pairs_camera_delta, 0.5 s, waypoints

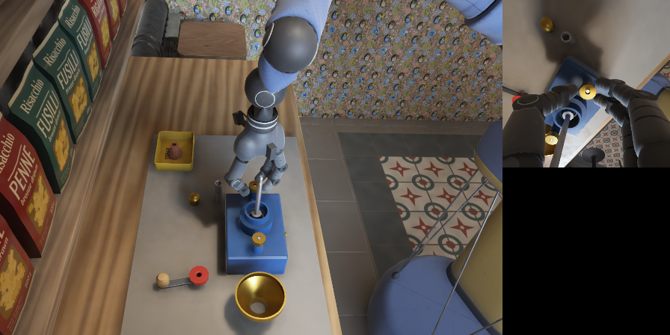R 7 38 947, -7 69 72, 84 -35 42, 27, tips 0 -26 176, 15 24 178, -15 24 178. Camera 843, 7 -69 -72

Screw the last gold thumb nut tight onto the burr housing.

position x=+2 y=+1 z=-1 rotation rx=+2.8 ry=-23.3 rz=-24.5 grip=-25 thumb thumb_x=+0 thumb_y=+19 thumb_z=-7 index index_x=+0 index_y=-15 index_z=-5 middle middle_x=+0 middle_y=-15 middle_z=-5
